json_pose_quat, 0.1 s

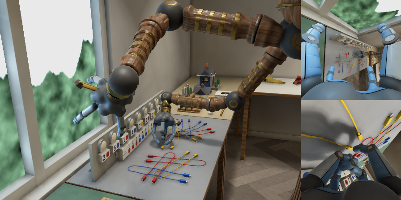R 705 -135 37, -11 64 -76, -12 75 65, 0, tips 0 18 151, 22 0 179, 0 -23 111, -22 0 179. L 704 455 439, 61 -61 -51, 56 -13 82, 195, tips 0 110 179, 110 0 179, 0 -110 179, -110 0 179. Base. Camera 186 1275 747, 37 -88 -29, -93 -38 -3
{"right": {"position": [0.705, -0.135, 0.037], "rotation": [0.030, 0.077, -0.935, -0.345], "gripper": 0.000, "thumb": [0.000, 0.018, 0.151], "index": [0.022, 0.000, 0.179], "middle": [0.000, -0.023, 0.111], "ring": [-0.022, 0.000, 0.179]}, "left": {"position": [0.704, 0.455, 0.439], "rotation": [0.481, 0.742, 0.452, 0.116], "gripper": 0.195, "thumb": [0.000, 0.110, 0.179], "index": [0.110, 0.000, 0.179], "middle": [0.000, -0.110, 0.179], "ring": [-0.110, 0.000, 0.179]}, "base": [0.000, 0.000, 0.000]}

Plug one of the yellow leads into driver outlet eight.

{"right": {"position": [0.706, -0.135, 0.020], "rotation": [0.030, 0.078, -0.936, -0.343], "thumb": [0.000, 0.023, 0.146], "middle": [0.000, -0.026, 0.114]}}
